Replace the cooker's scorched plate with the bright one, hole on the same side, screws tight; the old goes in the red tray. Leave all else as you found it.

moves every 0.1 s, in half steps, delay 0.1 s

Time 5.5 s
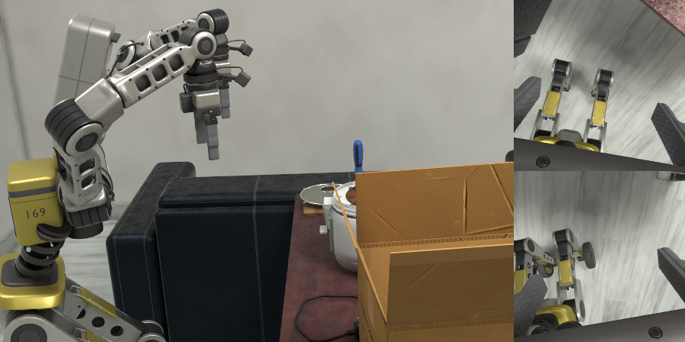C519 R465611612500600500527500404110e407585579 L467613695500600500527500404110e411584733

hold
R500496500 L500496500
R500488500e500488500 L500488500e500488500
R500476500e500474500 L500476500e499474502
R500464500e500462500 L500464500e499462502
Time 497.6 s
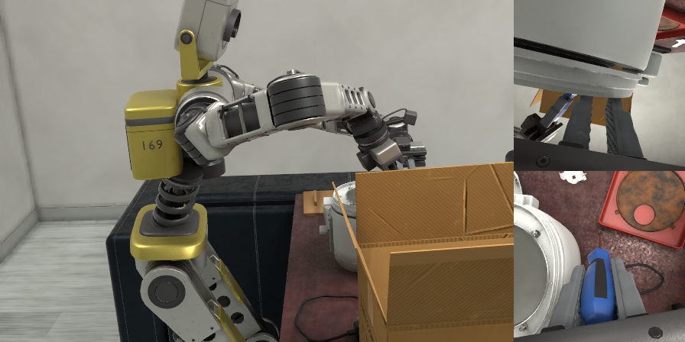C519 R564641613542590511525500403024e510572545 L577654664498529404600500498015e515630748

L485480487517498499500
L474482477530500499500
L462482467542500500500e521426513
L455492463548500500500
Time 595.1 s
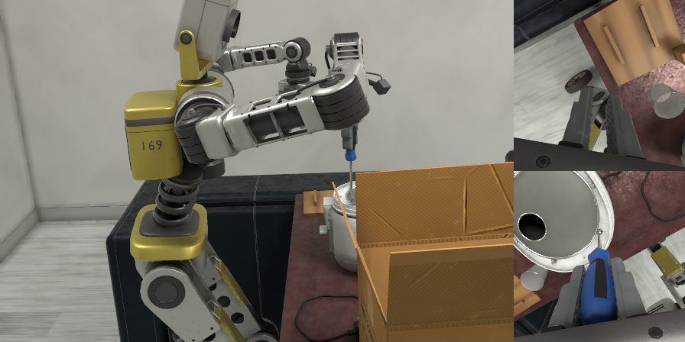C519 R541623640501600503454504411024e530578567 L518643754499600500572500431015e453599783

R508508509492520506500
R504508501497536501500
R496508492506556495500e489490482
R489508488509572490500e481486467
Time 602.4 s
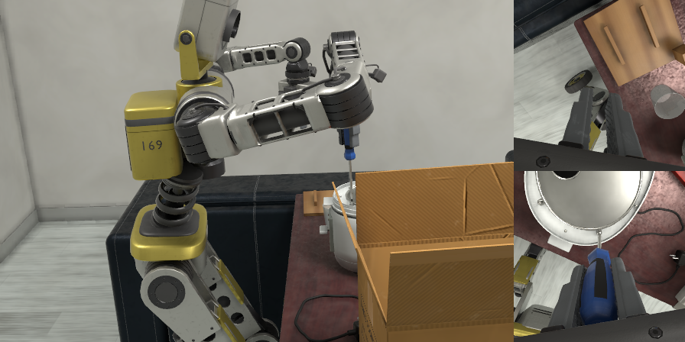C519 R540623642502600497556497417024e532579573 L518643754499600500572500431015e453599783

R504510489509590505500
R499510496501604503500
R497510501497610501500e492478498
R498510499499612502500e492476500
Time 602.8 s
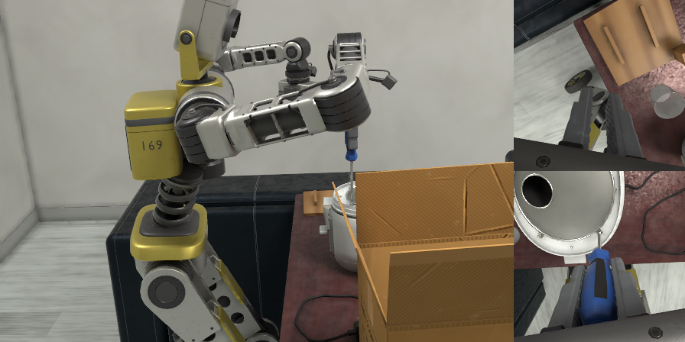C519 R541623640500600503498503400024e530579568 L518643754499600500572500431015e453599783

R498510499500612500500e492480498
R497510501500612500500e494482500
R497510501500612500500e493480502
R497510501500612500500e492480504
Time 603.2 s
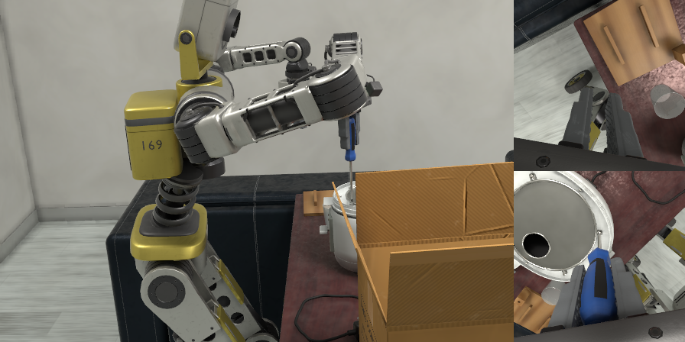C519 R540623640502600501420502440024e528572569 L518643754499600500572500431015e453599783

R499510502500612500500e497490503
R499510502500612500500e498490506
R501510503500612500500e496484505
R501510503500612500500e495480509
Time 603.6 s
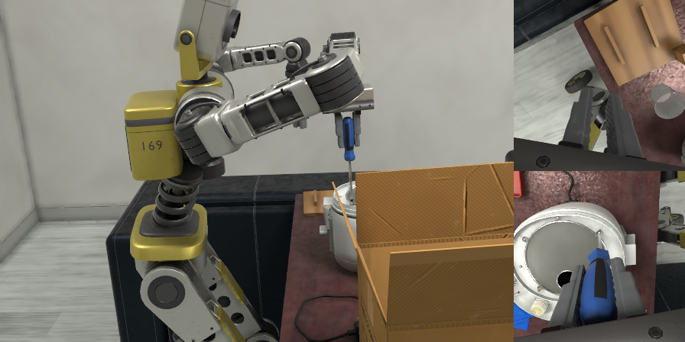C519 R540623641502600500401502516024e527569570 L518643754499600500572500431015e453599783

R501510503500612500500e493478508
R501510503500614500500e491478508
R504510501500614500500e491478510
R504510501500612500500e491478510
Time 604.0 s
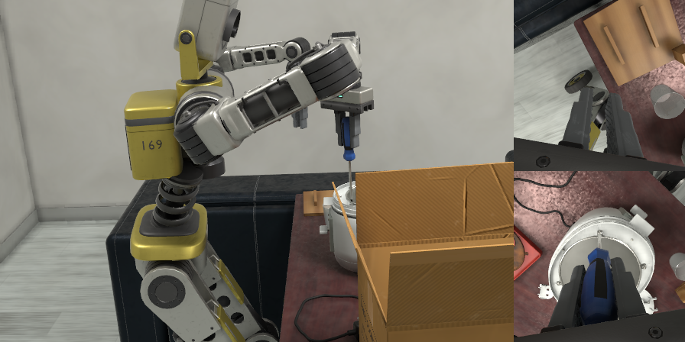C519 R540623641501600498436502577024e526565572 L518643754499600500572500431015e453599783

R504510501500612500500e491476510
R504510501500612500500e489476509
R504510499500612500500
R504510499500612500500
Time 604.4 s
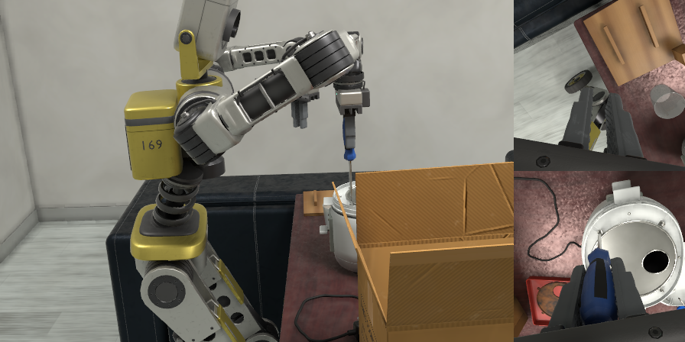C519 R541623642499600498511502599024e523560573 L518643754499600500572500431015e453599783

R504510499498612499500
R503510499498610499500
R503510497500600500500
R503510497500582500500e485478508
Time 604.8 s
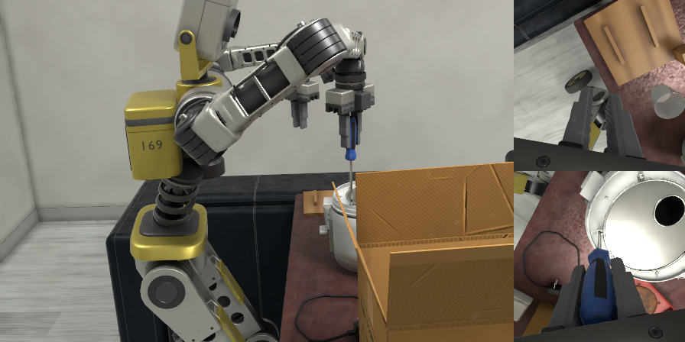C519 R541623642498600499579502562024e520555575 L518643754499600500572500431015e453599783

R503510499500548500500
R501510498498520499500
hold
hold
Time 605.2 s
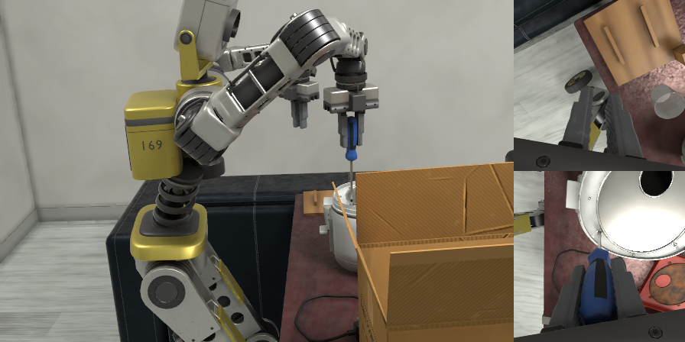C519 R541623642498600500596502528024e518551576 L518643754499600500572500431015e453599783

R501502498499490502500
R501498498499476502500
R501496498502450501500
R501496498502424501500
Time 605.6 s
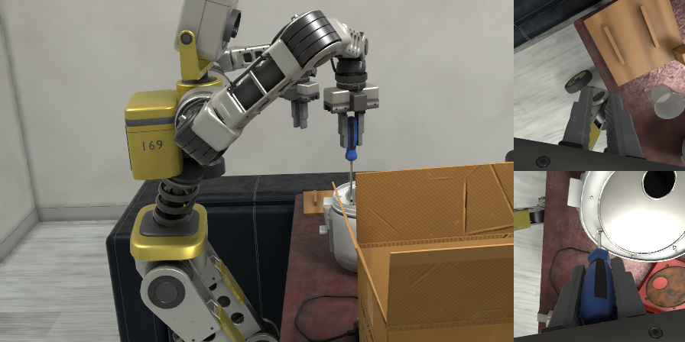C519 R541623641497600499593503536024e518552576 L518643754499600500572500431015e453599783

R501498498502404501500
R500500500504392499500
R500500500504388499500e515528486
R499500497504388501500
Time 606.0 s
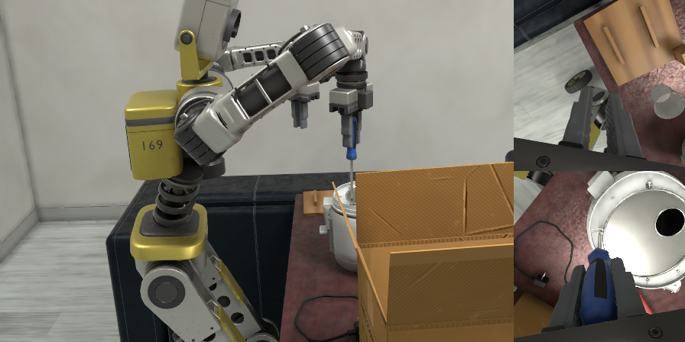C519 R541622641498600500550501586024e522558573 L518643754499600500572500431015e453599783

R501500498504388501500
R501500496504386499500
R501500498504386499500e509524492
R501500498504386499500
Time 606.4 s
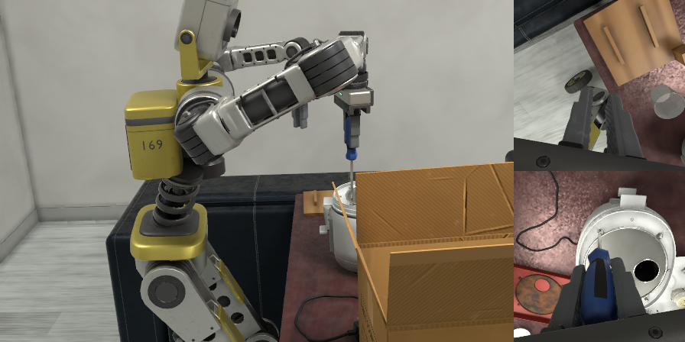C519 R542622641497600500469499595024e525565570 L518643754499600500572500431015e453599783

R501500498504388499500
R501502498503388499500
R501500498503386497500e509522497
R500500500505386497500
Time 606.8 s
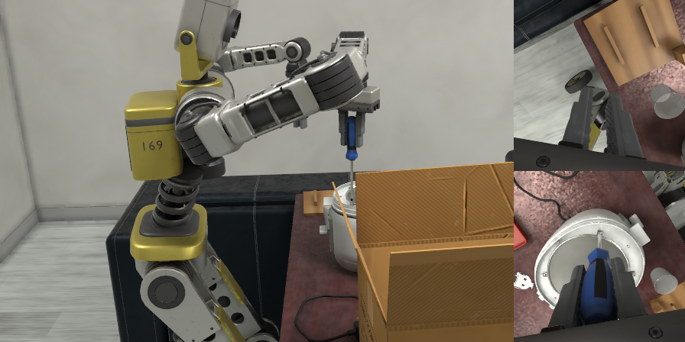C519 R542623640497600501409497541024e527570569 L518643754499600500572500431015e453599783

R500500500504386499500
R500502500503386499500e508522500
R502500501503386497500
R500500500503386497500
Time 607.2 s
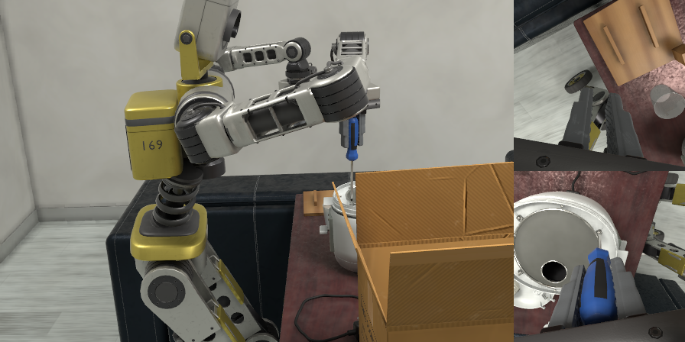C519 R542623640498600502409499458024e529575569 L518643754499600500572500431015e453599783

R500500500503388497500
R500500500503388497500e506516502
R500500500503386499500
R500500500503386497500
